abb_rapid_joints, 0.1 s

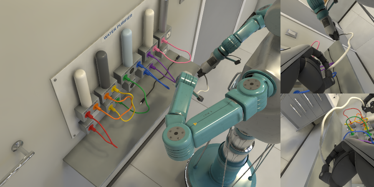R joints 42 40 -82 126 23 -57 6, 322 -47 1013, 31 -8 -95, 23 97 0, 0, tips 18 35 106, 19 51 108, 7 45 63. L joints 74 74 -91 142 59 -44 -3, 324 181 1136, 27 6 -96, -27 96 -1, 0, tips 19 -38 106, 21 -53 108, 6 -45 63. Torso joints 503. Base. Camera -45 963 2273, 35 -47 -81, -80 -60 0
T_ROB_R: MoveAbsJ [42.0,39.5,-81.8,125.6,23.2,-56.7,6.1], vmax, fine, tool0;
T_ROB_R: g_MoveTo 0.0;
T_ROB_R: Set_thumb [18.4,35.2,106.4];
T_ROB_R: Set_index [19.1,50.9,108.2];
T_ROB_R: Set_middle [6.6,44.7,62.7];
T_ROB_L: MoveAbsJ [73.7,73.7,-91.1,142.1,58.7,-44.2,-3.3], vmax, fine, tool0;
T_ROB_L: g_MoveTo 0.0;
T_ROB_L: Set_thumb [18.7,-38.0,106.3];
T_ROB_L: Set_index [20.9,-53.0,107.9];
T_ROB_L: Set_middle [6.3,-44.7,63.1];
Set_torso [502.6];
Set_base [0.0,0.0,0.0];

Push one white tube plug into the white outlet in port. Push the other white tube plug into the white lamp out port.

T_ROB_R: MoveAbsJ [47.1,39.2,-83.3,121.5,32.1,-50.1,-2.3], vmax, fine, tool0;
T_ROB_R: Set_thumb [19.4,48.7,99.4];
T_ROB_R: Set_index [22.5,38.5,99.3];
T_ROB_L: MoveAbsJ [81.3,71.5,-90.6,136.7,77.2,-45.8,-18.9], vmax, fine, tool0;
T_ROB_L: Set_thumb [19.5,-51.8,97.8];
T_ROB_L: Set_index [21.5,-41.0,100.0];
Set_torso [504.2];
